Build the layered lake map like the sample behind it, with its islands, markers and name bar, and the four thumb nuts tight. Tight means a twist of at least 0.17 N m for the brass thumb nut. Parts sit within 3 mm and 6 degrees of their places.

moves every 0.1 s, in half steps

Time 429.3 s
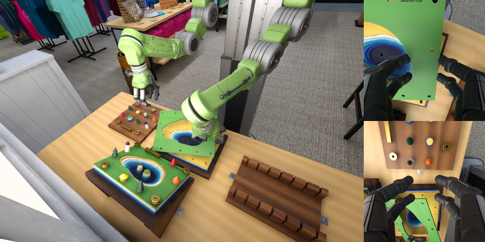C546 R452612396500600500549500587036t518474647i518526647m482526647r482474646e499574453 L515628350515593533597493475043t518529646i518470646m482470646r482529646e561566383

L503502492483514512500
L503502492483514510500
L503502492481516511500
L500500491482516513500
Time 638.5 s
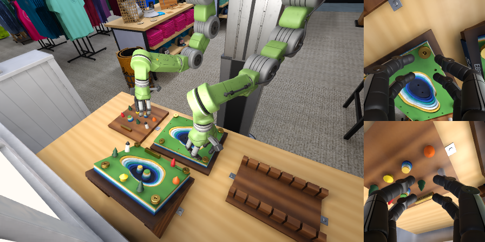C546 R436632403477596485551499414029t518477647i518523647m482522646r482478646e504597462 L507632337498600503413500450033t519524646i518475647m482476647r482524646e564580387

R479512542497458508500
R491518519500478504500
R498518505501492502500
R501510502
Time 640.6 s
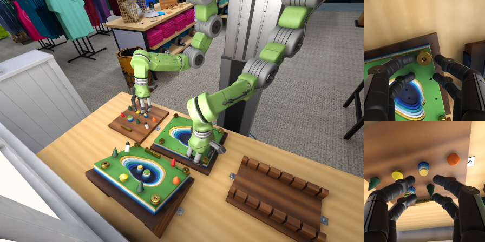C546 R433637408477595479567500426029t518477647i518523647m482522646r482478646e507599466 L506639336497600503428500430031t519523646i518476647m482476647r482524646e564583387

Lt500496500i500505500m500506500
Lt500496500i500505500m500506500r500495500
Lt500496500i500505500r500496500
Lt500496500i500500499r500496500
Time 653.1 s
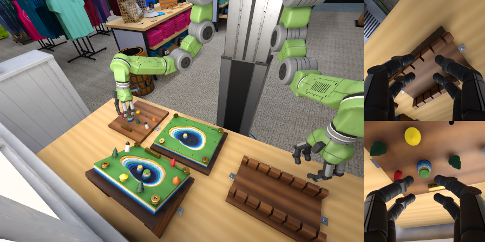C546 R412637404477595479568500426034t518475647i518525646m482525647r482475647e490596457 L587622311500600500526500403034t518525647i518475647m482476646r482524646e596583384

R502508499
R501514502
R501520502
R501524502
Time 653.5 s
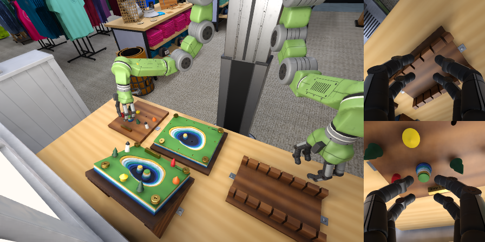C546 R412641403478595479568500427034t518475647i518525646m482525647r482475647e490597457 L587622311500600500526500403034t518525647i518475647m482476646r482524646e596583384

R501524502t500503500i500497500m500497500r500503500
R501514502t500505500i500495500m500495500r500505500
R501506502m500494500r500505500
R501502502t500505500i500495500m500494500r500505500
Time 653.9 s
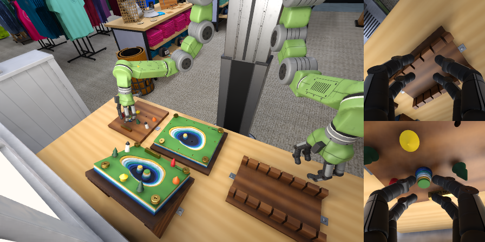C546 R412644403478595479568500426025t518480647i518521646m482520647r482479647e491597457 L587622311500600500526500403034t518525647i518475647m482476646r482524646e596583384

Rt500505500i500495500m500495500r500505500
Rt500501500i500499500m500499500r500501500
Rt500512495i500481493m500482493r500518493
Rt500524488i500465481m500467481r500533482
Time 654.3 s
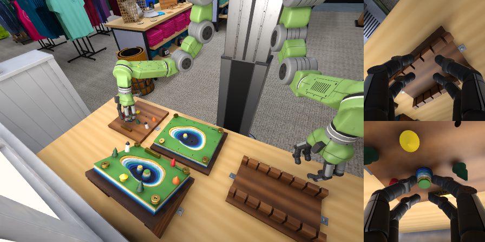C546 R412644403478595479568500427020t518482646i518518646m482509644r482490644e491597457 L587622311500600500526500403034t518525647i518475647m482476646r482524646e596583384

Rt500529484i500459474m500462475r500537476
R501498502t500526486i500463478m500475484r500525484
R501496502t500527487i500463480r500524486
R501488502t500526487i500464480m500476486
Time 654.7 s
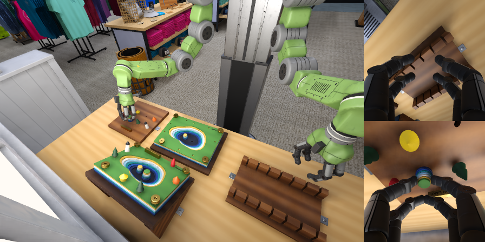C546 R412643403478595479568500427017t518484645i518517646m482504641r482495641e491597457 L587622311500600500526500403034t518525647i518475647m482476646r482524646e596583384

R501480502
R501476502t500524488i500464480m500477486r500523486
R503474501t500523489i500466482m500479487r500521488
R503466501t500522490i500467483m500480488r500520489
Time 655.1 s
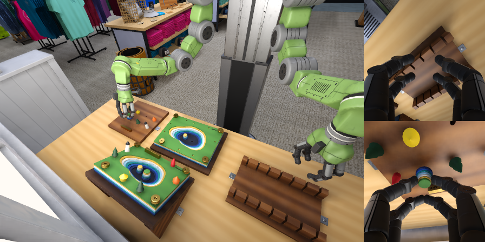C546 R413638403477595479568500426017t518484645i518517646m482504642r482494642e490596457 L587622311500600500526500403034t518525647i518475647m482476646r482524646e596583384

R504458500t500521491i500468484m500481489r500519490
R516454493500496500500m500482490r500518490
R538460481500488500500t500520491i500470485
R573476459500476500500t500520491i500472486m500484491r500516491
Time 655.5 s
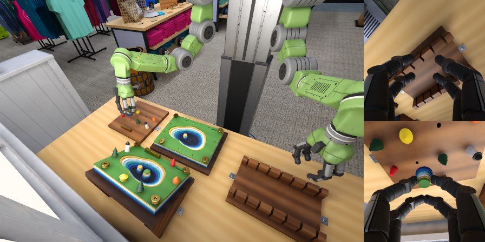C546 R418630400478595477572500431018t518483646i518517646m482505642r482494642e491595456 L587622311500600500526500403034t518525647i518475647m482476646r482524646e596583384

R607490439500464500500t500518492i500473487m500486492r500514492
R630498429500456500500i500474488m500487493r500513493
R641498424500452500500t500517493i500475489r500513494
R647498422499450498500m500487494
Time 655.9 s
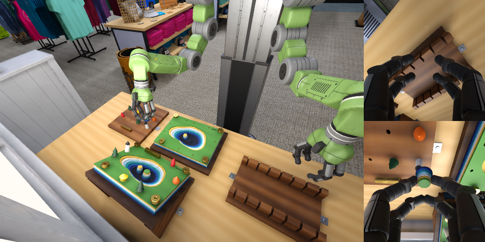C546 R446629384486595472590501457018t518483646i518517646m482505642r482494642e501596457 L587622311500600500526500403034t518525647i518475647m482476646r482524646e596583384

R647500422499450498500
R645500422499450498500i500476489m500488494r500512494
R645500422499450498500t500516493i500477490m500489494r500511494
R641500424499452498500t500515494i500478491m500490495r500510495
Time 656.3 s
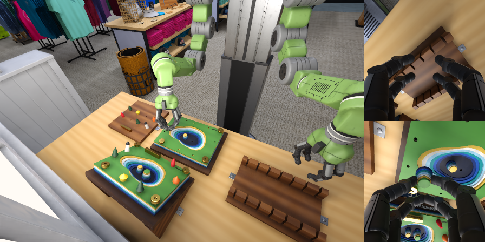C546 R477629367497595469600501492018t518483646i518517646m482505643r482494642e508597454 L587622311500600500526500403034t518525647i518475647m482476646r482524646e596583384

R633502430499454498500i500479491
R605512445499464498500t500514494m500491495
R571524464499474498500r500509496
R538534481
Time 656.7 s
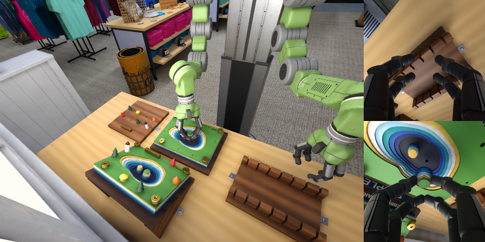C546 R497633357504595470599501516018t518483646i518517646m482505642r482494643e511596448 L587623311500600500526500403034t518525647i518475647m482476646r482524646e596583384

R513536494
R501526502499498498500
R499512503
hold
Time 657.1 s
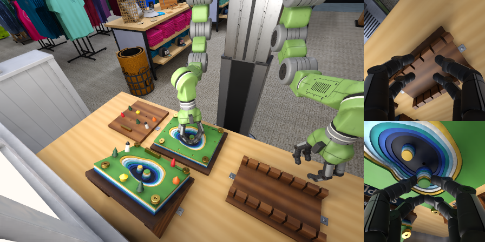C546 R498638356505595470599500517018t518483646i518517646m482505642r482494643e511598448 L587622311500600500526500403034t518525647i518475647m482476646r482524646e596583384

hold
hold
R500500504
R499502507
R499504512
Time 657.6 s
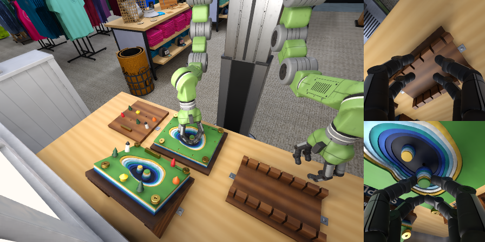C546 R498638357505595470599500517018t518483646i518517646m482505642r482494643e511598448 L587623311500600500526500403034t518525647i518475647m482476646r482524646e596583384

R499504512
R500504511498500501500
R501502506
R500504504
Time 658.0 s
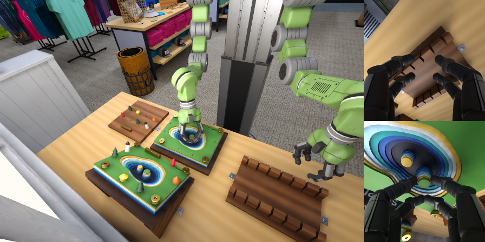C546 R498639358505595469599500517018t518483646i518517646m482505642r482494643e512599450 L587622311500600500526500403034t518525647i518475647m482476646r482524646e596583384

R499508503
R499510503
R499508503t500514495i500480491m500490495r500510495
Rt500512496i500482493m500492497r500509496
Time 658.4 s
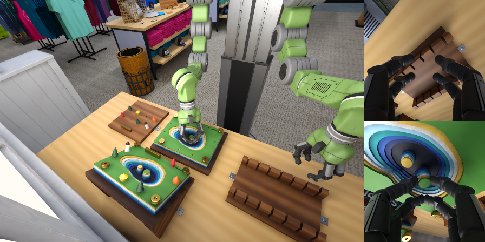C546 R498640358505595469599501517012t518485645i518514645m482504641r482495642e512599451 L587622311500600500526500403034t518525647i518475647m482476646r482524646e596583384

Rt500499501i500502502m500512505r500490504
Rt500501500i500498500m500506503r500496502
Rt500506498i500490496m500499499r500503499
R501500502i500488496m500494498r500506498
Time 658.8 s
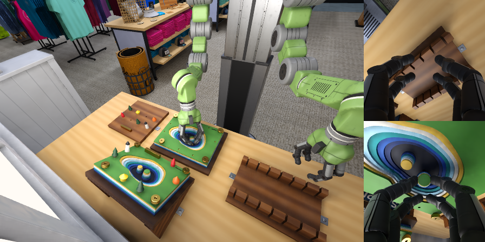C546 R498641358505595469599500517015t518484646i518515646m482509644r482491644e512599451 L587623311500600500526500403034t518525647i518475647m482476646r482524646e596583384

R501496502t500506498i500491497m500496499r500504499
R501492502t500503499i500493498m500497500r500502500
R500488500t500499500i500499500m500504501r500497501
R498486501502500499500t500495502i500508503m500510503r500491503
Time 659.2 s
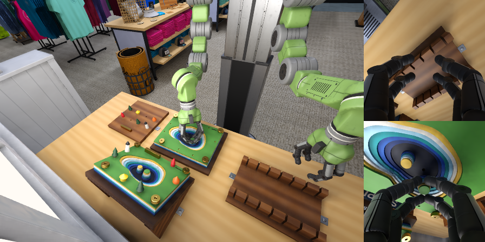C546 R498640358505595469599500517003t518489644i518508644m482506644r482493644e512599451 L587622311500600500526500403034t518525647i518475647m482476646r482524646e596583384

R498490501511500500500
R500498500520500500500
R502502499527500501500r500497501
R502504499533500501500
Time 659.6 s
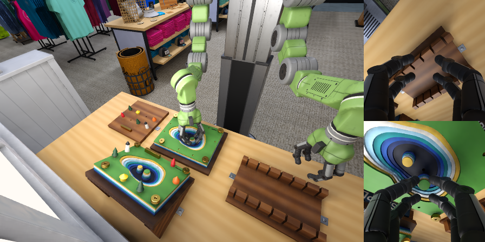C546 R498639358505598482599498517014t518485646i518515646m482515646r482485647e511595443 L587622311500600500526500403034t518525647i518475647m482476646r482524646e596583384

R501504497536500502500
R499504498531500501500
R501502502522500501500
R500500504513500501500
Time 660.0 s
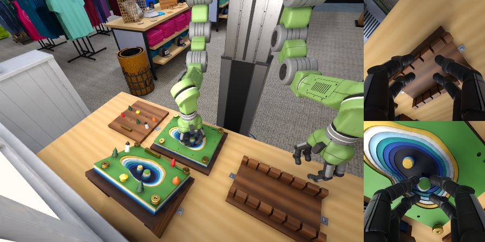C546 R498640358504600504599495516015t518485646i518516647m482515646r482485647e509588431 L587623311500600500526500403034t518525647i518475647m482476646r482524646e596583384

hold
R499498503
R499500503500500500500
hold
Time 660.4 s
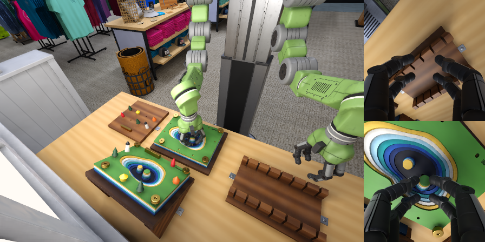C546 R498640358504600507599495516015t518485646i518516647m482515646r482485647e509587430 L587622311500600500526500403034t518525647i518475647m482476646r482524646e596583384

hold
hold
hold
hold
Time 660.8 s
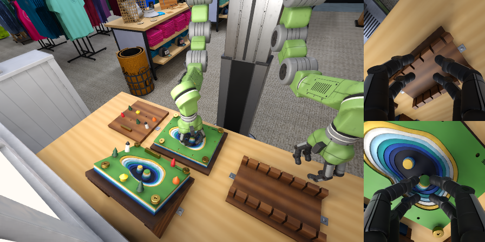C546 R498640358504600507599495516016t518485646i518516647m482515646r482485647e509587430 L587623311500600500526500403034t518525647i518475647m482476646r482524646e596583384

hold
hold
Rt500497500i500502500m500503500r500497500
R501498502t500492500i500508500m500508500r500491500
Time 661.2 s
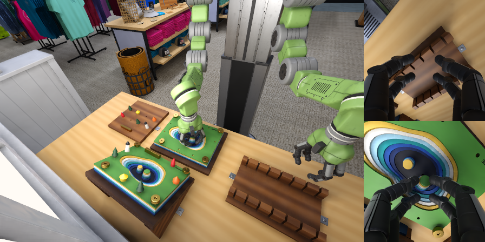C546 R498641358504600507599495516016t518484646i518516647m482516646r482484647e509587430 L587623311500600500526500403034t518525647i518475647m482476646r482524646e596583384

Rt500489500i500511500m500511500r500489500
Rr500491500
hold
hold
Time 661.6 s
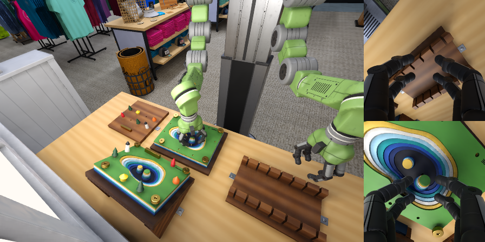C546 R498640358504600507599495516038t518473646i518527647m482527646r482474647e509587430 L587622311500600500526500403034t518525647i518475647m482476646r482524646e596583384

hold
R499498503
R499496503
R499496503496502500500
R499496503487506501500
